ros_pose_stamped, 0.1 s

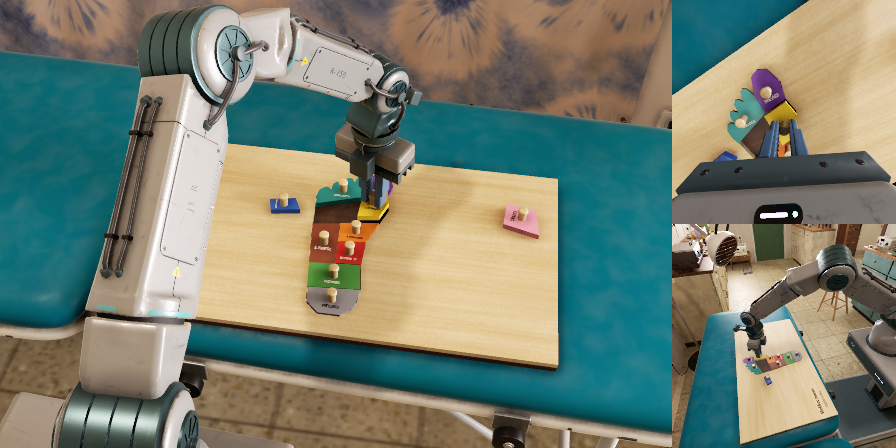R 633 -133 774, 0 0 -100, -37 -93 0, 13. Camera -279 -288 1733, 65 15 -74, 21 -98 -1
pose: {position: {x: 0.6326, y: -0.1333, z: 0.7743}, orientation: {x: 0.982, y: -0.189, z: 0.000, w: 0.001}}
gripper: {position: 0.0134}

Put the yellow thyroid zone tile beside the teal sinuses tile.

pose: {position: {x: 0.6326, y: -0.1333, z: 0.7673}, orientation: {x: 0.982, y: -0.189, z: 0.000, w: 0.001}}
gripper: {position: 0.0004}
